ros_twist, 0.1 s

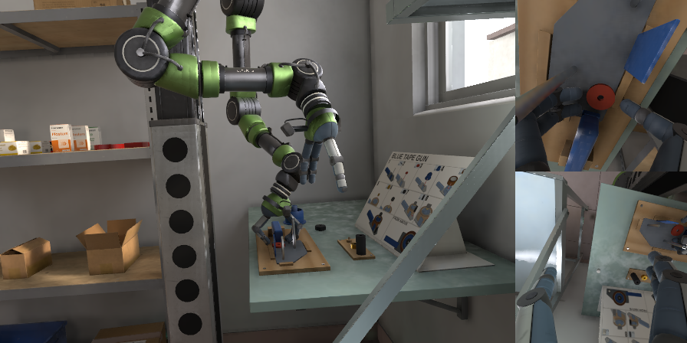R 216 -269 242, 0 0 -100, -26 96 0, 126, tips 0 -75 146, 12 74 147, -12 74 147. L 137 -3 25, -1 -1 -100, -98 -22 1, 48, tips 0 33 129, 12 -32 131, -12 -32 130. Base. Camera 53 -958 338, 4 99 -10, 100 -4 -6

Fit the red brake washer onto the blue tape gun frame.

right_twist: {linear: {x: 0.000, y: 0.000, z: 0.000}, angular: {x: 0.00, y: 0.00, z: 0.00}}
right_gripper: {position: 0.126}
right_thumb: {thumb_x: 0.000, thumb_y: 0.000, thumb_z: 0.000}
right_index: {index_x: 0.000, index_y: 0.000, index_z: 0.000}
right_middle: {middle_x: 0.000, middle_y: 0.000, middle_z: 0.000}
left_twist: {linear: {x: -0.002, y: 0.002, z: -0.021}, angular: {x: 0.00, y: 0.00, z: 0.00}}
left_gripper: {position: 0.048}
left_thumb: {thumb_x: 0.000, thumb_y: 0.000, thumb_z: 0.000}
left_index: {index_x: 0.000, index_y: 0.000, index_z: 0.000}
left_middle: {middle_x: 0.000, middle_y: 0.000, middle_z: 0.000}
cmd_vel: {linear: {x: 0.000, y: 0.000}, angular: {z: 0.00}}
